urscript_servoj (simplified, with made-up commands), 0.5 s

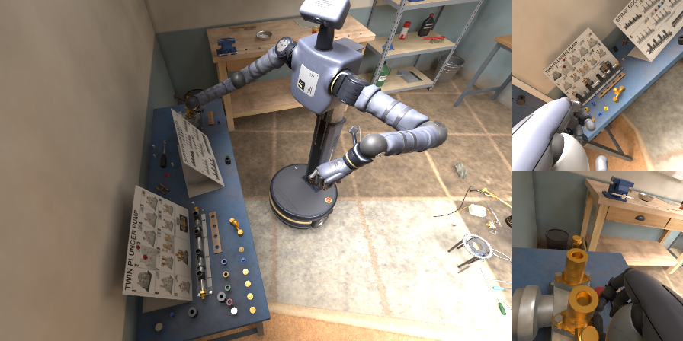R joints 44 36 -35 58 8 -109 146, 549 -533 892, 20 -31 -93, -77 -64 5, 0, tips 17 36 106, 19 56 109, 7 45 63, -10 43 56, -22 42 51. L joints 111 100 -94 109 104 -71 -19, 419 460 1153, 0 0 -100, -88 48 0, 23, tips 17 -21 106, 16 -73 108, 6 -44 74, -10 -40 66, -21 -39 60. Torso joints 774. Base. Camera 874 774 1860, -32 -55 -77, -84 54 -4
right: servoj([0.7671, 0.6220, -0.6131, 1.0098, 0.1459, -1.9095, 2.5440])
right: rq_move(255)
right: set_thumb([0.017, 0.036, 0.106])
right: set_index([0.019, 0.056, 0.109])
right: set_middle([0.007, 0.045, 0.063])
right: set_ring([-0.010, 0.043, 0.056])
right: set_little([-0.022, 0.042, 0.051])
left: servoj([1.9315, 1.7387, -1.6452, 1.9015, 1.8133, -1.2394, -0.3310])
left: rq_move(194)
left: set_thumb([0.017, -0.021, 0.106])
left: set_index([0.016, -0.073, 0.108])
left: set_middle([0.006, -0.044, 0.074])
left: set_ring([-0.010, -0.040, 0.066])
left: set_little([-0.021, -0.039, 0.060])
set_torso([0.774])
set_base([0.000, 0.000, 0.0000])

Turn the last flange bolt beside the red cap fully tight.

right: servoj([0.7497, 0.6404, -0.6171, 1.0440, 0.1519, -1.8916, 2.5110])
right: set_thumb([0.017, 0.034, 0.106])
right: set_index([0.019, 0.057, 0.109])
right: set_ring([-0.010, 0.043, 0.055])
right: set_little([-0.021, 0.042, 0.051])
left: servoj([1.9315, 1.7367, -1.6452, 1.9011, 1.8127, -1.2396, -0.3294])
set_base([0.000, 0.000, -0.0001])
